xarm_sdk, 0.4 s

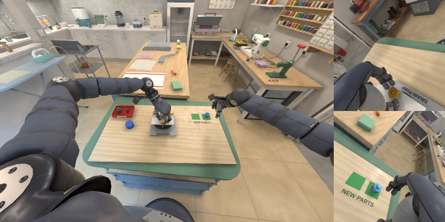R 667 -67 163, 0 0 -100, 97 26 0, 59, tips 14 9 124, 24 84 126, 6 83 125, -10 40 66, -21 39 59. L 501 212 140, 0 1 -100, 20 98 1, 28, tips 15 -26 124, 24 -68 125, 6 -68 125, -10 -42 63, -22 -40 57. Base. Head 22 46. Camera 125 31 646, 65 26 -72, 38 -93 0
right.set_servo_cartesian([667.1, -67.3, 163.3, -180.0, -0.1, 105.1])
right.set_gripper_position(524)
right.move_thumb(14.5, 9.5, 124.5)
right.move_index(23.7, 84.0, 125.7)
right.move_middle(6.3, 83.3, 125.4)
right.move_ring(-9.8, 40.4, 65.9)
right.move_little(-21.1, 39.3, 59.2)
left.set_servo_cartesian([501.4, 212.2, 140.4, 179.7, -0.2, 168.2])
left.set_gripper_position(244)
left.move_thumb(15.5, -25.7, 123.8)
left.move_index(24.0, -68.2, 125.4)
left.move_middle(6.4, -68.3, 125.2)
left.move_ring(-9.9, -41.6, 63.3)
left.move_little(-21.8, -39.6, 56.9)
base.move(0.0, 0.0, 0.0)
head.move(22.1, 45.8)

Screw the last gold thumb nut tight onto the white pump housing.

right.set_servo_cartesian([666.8, -67.6, 163.0, -180.0, -0.1, 105.1])
right.set_gripper_position(522)
right.move_thumb(14.5, 9.4, 124.5)
right.move_index(23.7, 84.2, 125.7)
right.move_middle(6.3, 83.9, 125.5)
right.move_ring(-9.8, 40.4, 66.0)
right.move_little(-20.8, 39.4, 59.3)
left.set_servo_cartesian([500.7, 211.5, 137.7, 179.7, 0.3, 206.7])
left.move_thumb(15.7, -25.9, 123.8)
left.move_index(24.0, -67.8, 124.8)
left.move_middle(6.4, -68.4, 125.2)
left.move_ring(-9.9, -40.6, 64.8)
left.move_little(-21.7, -39.6, 58.7)
